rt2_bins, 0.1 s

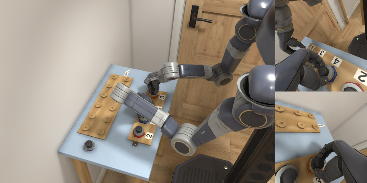R 443 -146 54, -1 0 -100, 69 -72 -1, 29, tips 15 25 124, 24 69 125, 6 69 126, -10 42 57, -21 41 52. L 446 23 58, 0 0 -100, 47 88 0, 28, tips 16 -26 125, 24 -69 125, 6 -68 125, -10 -43 56, -22 -42 51. Base. Camera 257 710 935, 21 -67 -72, -95 -30 0

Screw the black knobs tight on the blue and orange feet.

0 127 128 128 128 129 164 172 128 128 128 128 128 128 128 128 128 128 128 129 128 127 129 128 128 128 128 128 164 169 128 128 128 128 128 128 128 128 128 128 128 128 128 128 128 128 128 128
